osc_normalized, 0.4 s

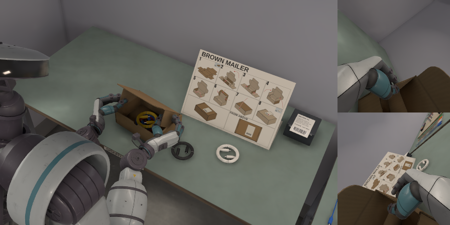R 674 -97 920, 87 49 -4, 48 -87 -6, 31, tips 22 31 153, 28 83 154, 6 82 155. L 665 127 908, 91 -42 -4, -42 -91 6, 0, tips 26 -47 153, 33 -65 154, 8 -67 155. Base. Camera -244 -621 2053, 60 34 -72, 53 -85 3

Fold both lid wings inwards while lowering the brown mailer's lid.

[-0.240, -0.018, 0.040, 0.000, 0.000, 0.000, 0.00, -0.007, -0.049, 0.001, 0.008, 0.046, 0.001, 0.000, 0.061, 0.000, 0.000, 0.000, 0.000, 0.000, 0.000, 0.000, 1.00, 0.000, 0.000, 0.000, -0.001, 0.012, -0.010, 0.000, 0.000, 0.000, 0.000, 0.000, 0.000]
